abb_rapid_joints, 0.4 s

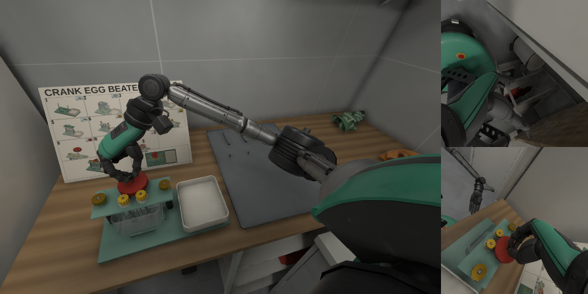R joints 64 35 -51 101 87 -81 -31, 461 -37 1015, 0 0 -100, 8 100 0, 6, tips 15 35 124, 24 56 125, 5 54 125, -10 43 56, -22 42 51. L joints -23 17 16 81 94 -74 60, 275 231 694, 37 -91 18, -12 15 98, 96, tips 15 12 123, 21 -106 124, 4 -106 125, -13 -107 122, -28 -104 102. Torso joints 286. Base. Head -34 36. Camera 108 -49 1351, 62 -45 -64, -56 -83 5
T_ROB_R: MoveAbsJ [64.0,34.9,-51.2,100.8,86.7,-80.9,-30.6], vmax, fine, tool0;
T_ROB_R: g_MoveTo 5.6;
T_ROB_R: Set_thumb [15.1,34.9,124.3];
T_ROB_R: Set_index [24.0,56.5,125.1];
T_ROB_R: Set_middle [5.3,54.5,125.5];
T_ROB_R: Set_ring [-10.0,42.6,55.6];
T_ROB_R: Set_little [-22.2,42.0,51.1];
T_ROB_L: MoveAbsJ [-23.3,16.8,15.6,81.4,94.0,-73.9,60.3], vmax, fine, tool0;
T_ROB_L: g_MoveTo 96.0;
T_ROB_L: Set_thumb [15.1,12.0,123.1];
T_ROB_L: Set_index [21.1,-105.7,124.2];
T_ROB_L: Set_middle [4.0,-106.2,125.3];
T_ROB_L: Set_ring [-12.5,-106.9,121.5];
T_ROB_L: Set_little [-28.1,-104.4,102.2];
Set_torso [286.5];
Set_base [0.0,0.0,0.0];
Set_head [-33.9,36.1];

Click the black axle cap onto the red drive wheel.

T_ROB_R: MoveAbsJ [63.2,35.0,-51.5,100.7,86.2,-80.2,-31.2], vmax, fine, tool0;
T_ROB_R: g_MoveTo 0.0;
T_ROB_R: Set_thumb [14.7,51.2,118.3];
T_ROB_R: Set_index [21.9,47.9,121.7];
T_ROB_R: Set_middle [6.0,45.3,120.5];
T_ROB_R: Set_ring [-10.2,42.1,56.1];
T_ROB_R: Set_little [-21.9,42.2,51.2];
Set_base [-0.1,-0.1,0.0];
